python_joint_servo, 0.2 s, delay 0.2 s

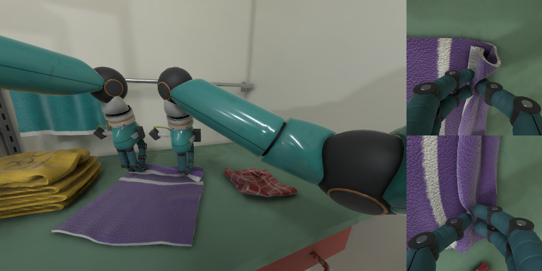R joints 62 13 -30 80 22 -106 60, 574 -65 896, 34 -10 -94, 89 -28 35, 0, tips 0 -11 147, 12 6 147, -12 6 148. L joints 88 36 -78 71 77 -65 -142, 621 70 899, 33 -12 -94, 89 -29 35, 0, tips 0 10 146, 12 -8 148, -12 -8 147. Torso joints 481. Base. Head -14 14. Camera 199 -23 1087, 94 -24 -24, -24 -97 0
right.servo_j([1.083, 0.224, -0.525, 1.394, 0.379, -1.843, 1.041])
right.gripper.move(0.000)
right.move_thumb(0.000, -0.011, 0.147)
right.move_index(0.012, 0.006, 0.147)
right.move_middle(-0.012, 0.006, 0.148)
left.servo_j([1.539, 0.633, -1.366, 1.241, 1.336, -1.126, -2.471])
left.gripper.move(0.000)
left.move_thumb(0.000, 0.010, 0.146)
left.move_index(0.012, -0.008, 0.148)
left.move_middle(-0.012, -0.008, 0.147)
torso.move(0.481)
base.move(0.000, 0.000, 0.000)
head.move(-0.245, 0.244)

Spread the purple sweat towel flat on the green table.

right.servo_j([1.084, 0.235, -0.546, 1.424, 0.340, -1.831, 1.050])
right.move_thumb(0.000, 0.015, 0.132)
right.move_index(0.012, -0.013, 0.138)
right.move_middle(-0.012, -0.015, 0.137)
left.servo_j([1.539, 0.657, -1.361, 1.283, 1.290, -1.087, -2.435])
left.move_thumb(0.000, -0.014, 0.133)
left.move_index(0.012, 0.013, 0.137)
left.move_middle(-0.012, 0.012, 0.138)
